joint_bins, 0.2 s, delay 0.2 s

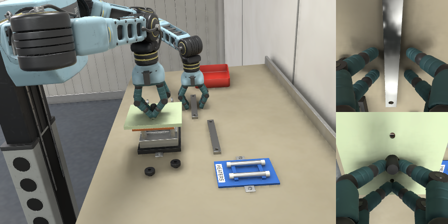R joints 107 61 -109 133 93 -81 70, 354 -190 158, 0 0 -100, 100 1 0, 11, tips 18 -13 130, 19 14 130, -19 4 130, -19 -5 130. L joints 67 40 -87 96 -109 80 58, 467 155 15, 0 0 -100, 100 1 0, 37, tips 19 27 131, 19 -26 131, -19 -27 131, -19 27 131. Torso joints 779. Base. Camera 459 -1001 530, -7 90 -42, 99 4 -9

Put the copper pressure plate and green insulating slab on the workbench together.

116 153 127 121 114 131 99 0 128 128 128 128 128 128 128 128 128 128 128 128 127 128 128 127 128 127 128 82 128 128 128 128 128 128 128 128 128 128 128 128 129 128 128 128
